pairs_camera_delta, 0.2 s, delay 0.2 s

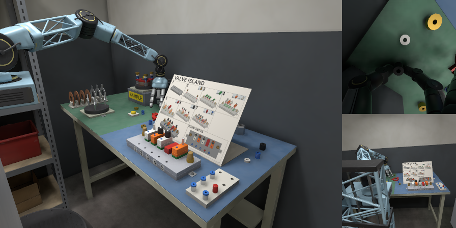R -71 -72 1403, -1 95 30, -17 29 -94, 20, tips 0 -24 176, 30 125 157, 0 19 178, -30 124 157. Base. Camera 443, 0 -94 -35

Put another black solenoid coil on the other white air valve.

position x=+0 y=-19 z=-10 rotation rx=-0.1 ry=+0.0 rz=+0.0 grip=-17 thumb thumb_x=+0 thumb_y=+7 thumb_z=-3 index index_x=+0 index_y=-13 index_z=+10 middle middle_x=+0 middle_y=-12 middle_z=-4 ring ring_x=+0 ring_y=-11 ring_z=+9 | base forward=+0 left=+0 turn_left=+0.0
